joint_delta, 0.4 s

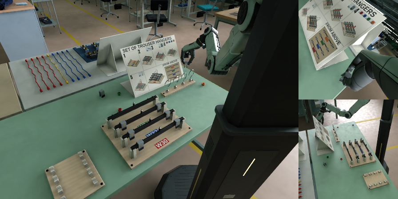R joints 7 34 72 35 -92 -68, 705 48 67, 1 0 -100, 40 92 0, 5, tips 19 37 148, 21 70 150, 8 53 77, -14 50 68. Torso joints 667. Base. Camera -513 367 709, 77 -3 -63, -3 -100 2

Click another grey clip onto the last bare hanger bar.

R567412719466450668495t502515496i502486495m500501499r500501499 B500500500
